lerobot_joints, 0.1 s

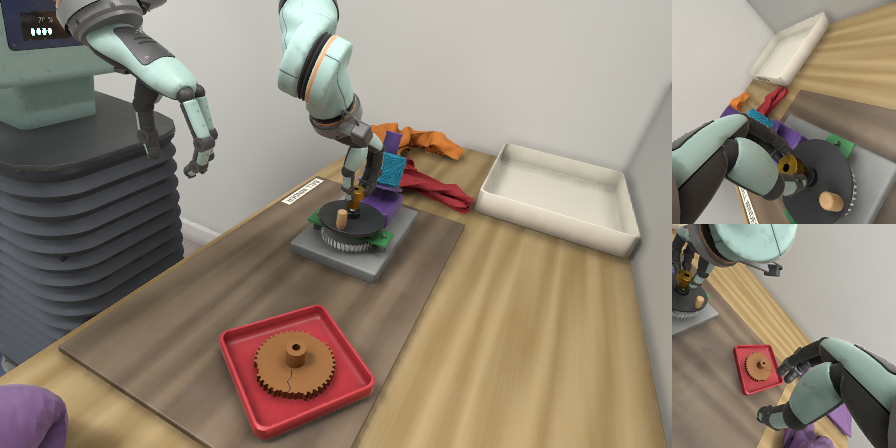R joints 121 74 -106 128 -135 71 -112, 494 -169 971, 0 0 -100, 100 4 0, 40, tips 12 13 105, 18 66 106, 4 66 105. L joints 118 15 -123 61 136 -100 166, 596 66 874, 0 0 -100, -25 -97 0, 20, tips 14 -21 105, 17 -54 105, 3 -55 105. Torso joints 192. Base. Camera 791 -439 1141, -34 78 -52, 88 46 11
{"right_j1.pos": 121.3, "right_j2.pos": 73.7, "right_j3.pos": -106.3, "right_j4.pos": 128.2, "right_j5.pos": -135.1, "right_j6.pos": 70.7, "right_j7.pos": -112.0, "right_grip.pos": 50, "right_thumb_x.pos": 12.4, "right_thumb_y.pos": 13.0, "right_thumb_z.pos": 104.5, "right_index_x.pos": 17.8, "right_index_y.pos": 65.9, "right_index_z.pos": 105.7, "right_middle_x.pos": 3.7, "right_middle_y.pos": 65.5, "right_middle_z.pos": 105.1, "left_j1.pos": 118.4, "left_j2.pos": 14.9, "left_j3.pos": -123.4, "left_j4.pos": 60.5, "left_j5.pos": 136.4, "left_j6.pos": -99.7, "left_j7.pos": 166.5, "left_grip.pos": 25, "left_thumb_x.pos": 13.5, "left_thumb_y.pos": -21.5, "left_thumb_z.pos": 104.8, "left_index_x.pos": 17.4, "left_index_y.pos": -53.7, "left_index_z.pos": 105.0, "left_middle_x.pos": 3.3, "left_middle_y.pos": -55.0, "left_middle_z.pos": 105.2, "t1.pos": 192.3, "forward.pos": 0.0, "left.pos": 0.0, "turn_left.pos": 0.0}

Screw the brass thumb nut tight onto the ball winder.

{"right_j1.pos": 121.4, "right_j2.pos": 73.7, "right_j3.pos": -106.2, "right_j4.pos": 128.3, "right_j5.pos": -135.0, "right_j6.pos": 70.8, "right_j7.pos": -112.0, "right_grip.pos": 50, "right_thumb_x.pos": 12.4, "right_thumb_y.pos": 13.1, "right_thumb_z.pos": 104.5, "right_index_x.pos": 17.8, "right_index_y.pos": 65.9, "right_index_z.pos": 105.7, "right_middle_x.pos": 3.7, "right_middle_y.pos": 65.6, "right_middle_z.pos": 105.1, "left_j1.pos": 119.8, "left_j2.pos": 20.5, "left_j3.pos": -121.2, "left_j4.pos": 72.6, "left_j5.pos": 121.0, "left_j6.pos": -89.9, "left_j7.pos": 156.7, "left_grip.pos": 7, "left_thumb_x.pos": 13.4, "left_thumb_y.pos": -40.2, "left_thumb_z.pos": 98.9, "left_index_x.pos": 17.4, "left_index_y.pos": -41.7, "left_index_z.pos": 101.0, "left_middle_x.pos": 4.2, "left_middle_y.pos": -48.2, "left_middle_z.pos": 102.4, "t1.pos": 192.1, "forward.pos": 0.0, "left.pos": 0.0, "turn_left.pos": 0.0}
